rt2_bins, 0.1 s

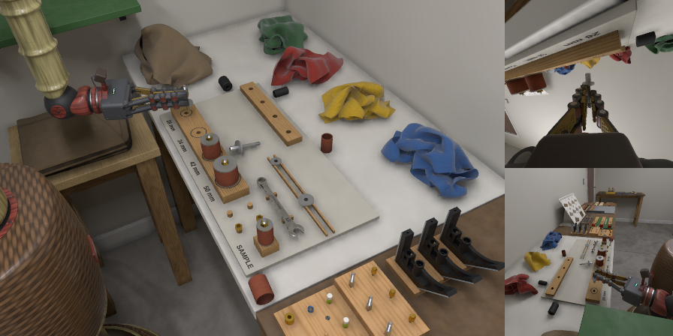R 500 211 106, 92 -39 -5, 39 90 18, 6. Base. Camera 310 -681 705, 27 67 -69, 90 -43 -7

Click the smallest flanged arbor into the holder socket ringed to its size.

0 126 135 127 118 129 139 254 128 128 128
